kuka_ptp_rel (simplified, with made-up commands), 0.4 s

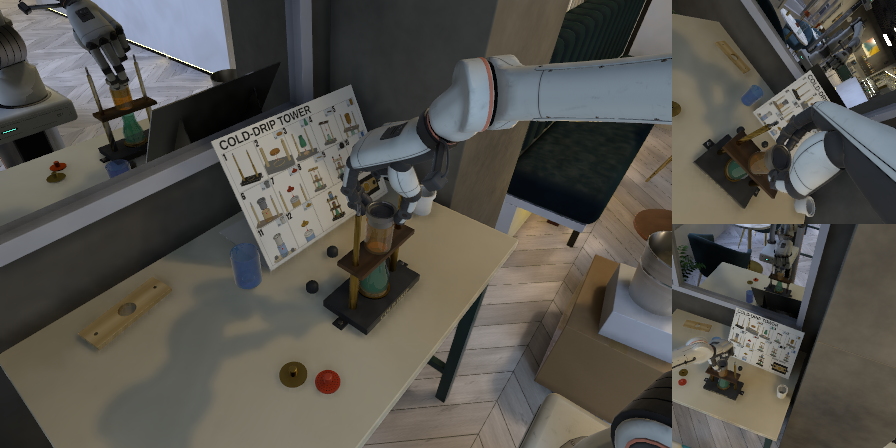R joints 18 -12 123 5 35 -51, 545 -125 227, 4 -22 -97, 99 17 1, 49, tips 22 31 176, 34 101 178, 9 102 178, -15 61 80, -31 60 72. Torso joints 396. Base. Camera 221 393 689, 49 -60 -64, -76 -65 2

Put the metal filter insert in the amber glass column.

PTP_REL {A1 -0.10, A2 0.65, A3 1.35, A4 1.40, A5 -2.29, A6 -0.25}
GRIP(34.5)
